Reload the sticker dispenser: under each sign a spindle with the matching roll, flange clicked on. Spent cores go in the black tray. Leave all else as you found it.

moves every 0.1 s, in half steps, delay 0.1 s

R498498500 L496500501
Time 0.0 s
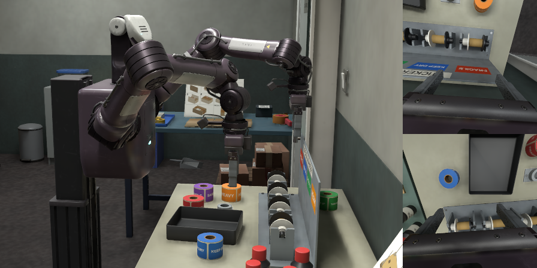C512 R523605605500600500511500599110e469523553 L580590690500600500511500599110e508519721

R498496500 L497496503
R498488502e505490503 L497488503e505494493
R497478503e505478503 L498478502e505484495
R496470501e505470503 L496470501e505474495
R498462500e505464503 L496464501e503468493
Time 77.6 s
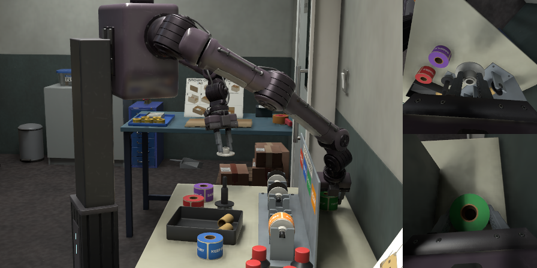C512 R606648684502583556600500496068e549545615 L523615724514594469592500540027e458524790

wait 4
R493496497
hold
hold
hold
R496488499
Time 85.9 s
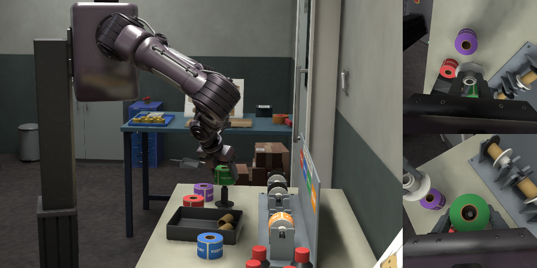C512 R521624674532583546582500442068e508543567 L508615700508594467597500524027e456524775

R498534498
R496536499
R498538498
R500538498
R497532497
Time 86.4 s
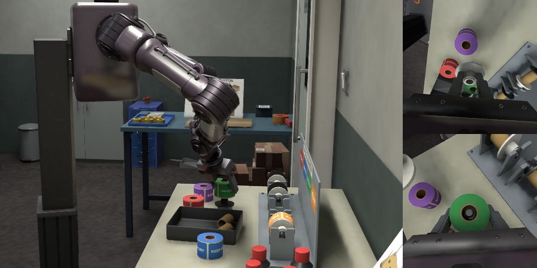C512 R521635674532583546582500442068e507546570 L508615700508594467597500524027e456524775

R498524498
R498514498
R498508498500500500514
R498502498
hold
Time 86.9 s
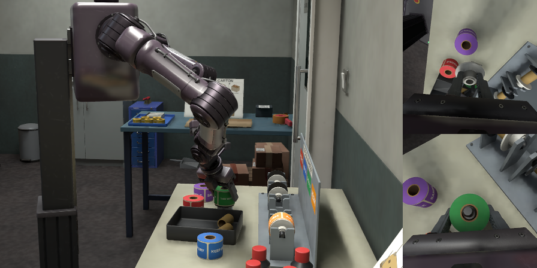C512 R521640674532583546582500442068e507549571 L508615700508594467597500524027e456524775

hold
hold
hold
L498498498
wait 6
R498500498504500499500 L502498489
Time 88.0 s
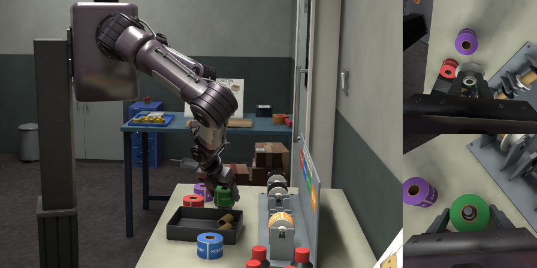C512 R521640674532583546582500442082e506549571 L508615700508594467597500524027e456524775

R500498498507500496500 L507496478
R499498496512502491500 L515496458
R500498498517502486500 L524494440
R500498500523500483500 L530492422498500500500
R502496500526500480500 L533492415
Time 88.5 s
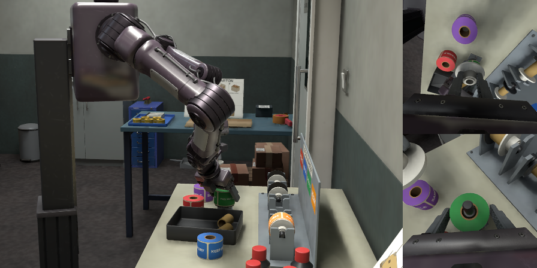C512 R521640674539574554581500442082e505549569 L512614689508594467597500524027e463525771

R500498500528502480500 L529500424e558510445
R500498500527502482500 L524508440e545506453
R498496502519502486500 L514514462
R499496504512502489460 L506518482
R499498504507500492460 L501516496
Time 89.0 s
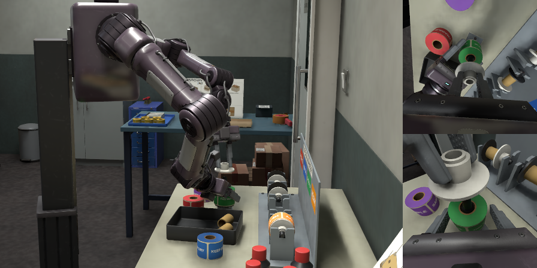C512 R522640674549554568581501441082e500555568 L520616672508594466597500524027e477528758

R498500502503500497460 L498512500
hold
R498498498500500500460
R498498498500500500490
R498498498500500500490
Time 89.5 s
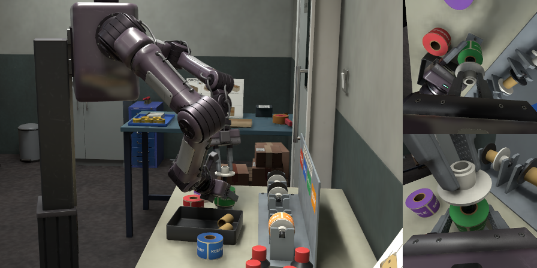C512 R522640675551551569581500441067e499556569 L520618672508594466597500524027e477530756

R498498500500500500490
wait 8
L496500499
R498498500
L498502498
L498506498
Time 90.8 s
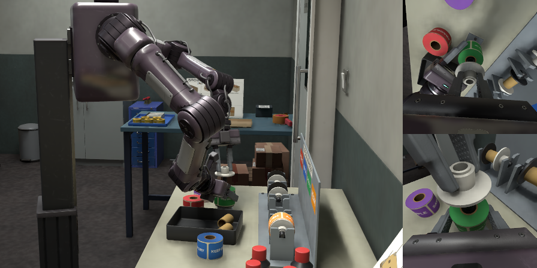C512 R522640675550552569581501441067e499556569 L520618672508594466597500524027e477530756

L498508498
L498508500
L498508500
L498510500
L498510500
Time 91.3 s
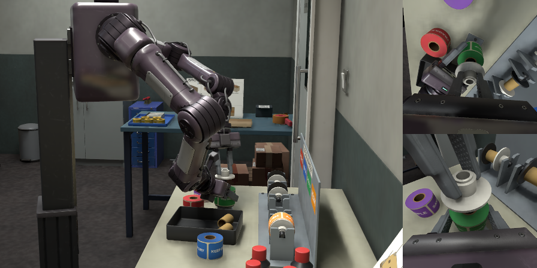C512 R522640675550552569581501441067e499556569 L520621672508594466597500524027e477531756

L498510500
L498510500
L498510500
L496510501
L496510501
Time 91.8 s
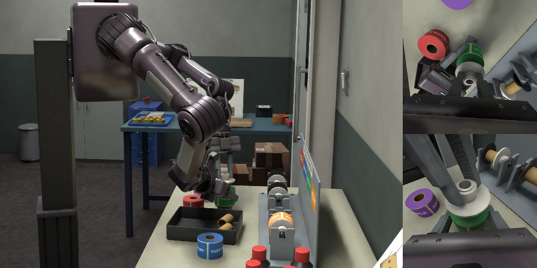C512 R522640675550552569581501441067e499556569 L520624672508594466597500524027e477533755

L498510500
L498510500
L496510499
L496510499
L498508500
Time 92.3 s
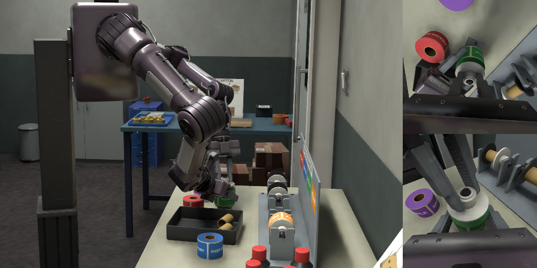C512 R522640675550552569581501441067e499556569 L520627672508594466597500524027e477534755

L498508500
L498510500
L498510500
L498512500
L498516500
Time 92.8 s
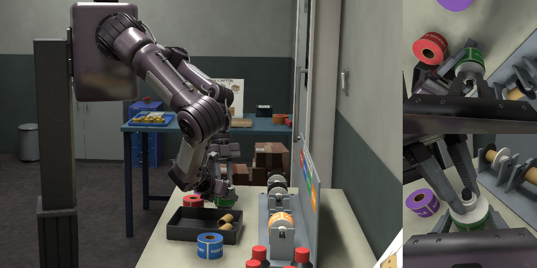C512 R522639675550552569581501441067e499556569 L520629672508594466597500524027e477536754

L497520503500500500500
L497524503
L497528503
R498498502 L497532505
R500500500 L500500500500500500500
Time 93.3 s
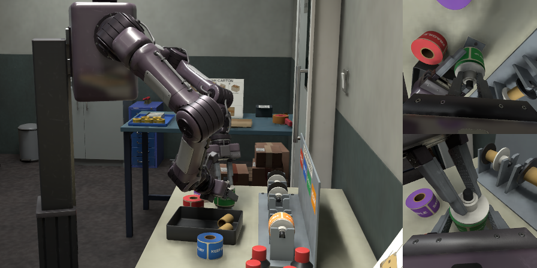C512 R522640674551551569580501441067e499556569 L520630671509593464597500524027e476536754

hold
hold
hold
hold
R498500498
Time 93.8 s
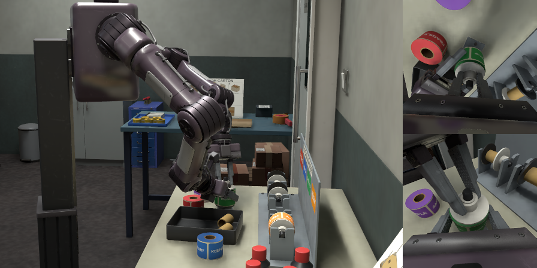C512 R522640675550551569581501441067e499556568 L520630672508593464597500524027e476536754

hold
L500498500
L500496500
hold
hold
L498496498500500498521
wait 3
